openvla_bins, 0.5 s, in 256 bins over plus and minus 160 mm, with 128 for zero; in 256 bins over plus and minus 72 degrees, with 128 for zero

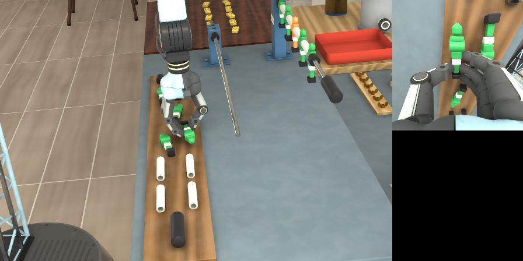R -33 -16 1788, 9 88 47, -98 16 -11, 7, tips 0 -19 175, 30 15 178, 0 11 178, -30 16 178. Camera 873, -8 -88 -48

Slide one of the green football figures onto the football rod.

139 145 38 119 88 96 0 128 128 128 128 128 128 128 128 128 128 128 128
